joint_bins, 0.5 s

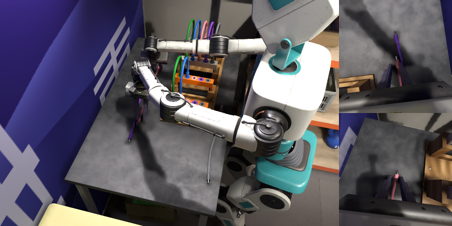R joints 71 -3 -47 23 19 -90 -85, 660 -231 16, 11 -40 -91, -97 -26 0, 30. L joints 86 2 -102 46 87 -89 -33, 577 103 26, -3 23 -97, 98 22 2, 25. Torso joints 300. Base. Camera 76 845 1120, 28 -58 -77, -90 -43 0

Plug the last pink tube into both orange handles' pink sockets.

129 127 128 126 128 129 128 1 128 128 128 127 128 128 127 0 128 128 128 128
